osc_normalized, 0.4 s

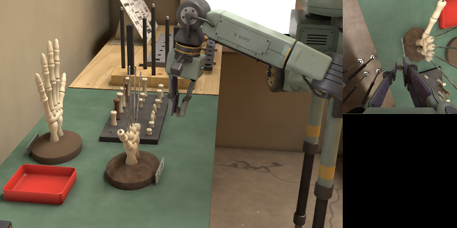R 522 293 995, 13 2 -99, 97 -22 13, 14. Base. Camera 386 1456 1491, 12 -91 -40, -99 -14 1

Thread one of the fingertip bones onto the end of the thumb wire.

[0.236, 0.502, 0.119, -0.231, -0.034, -0.120, 0.88, 0.000, 0.000, 0.000]
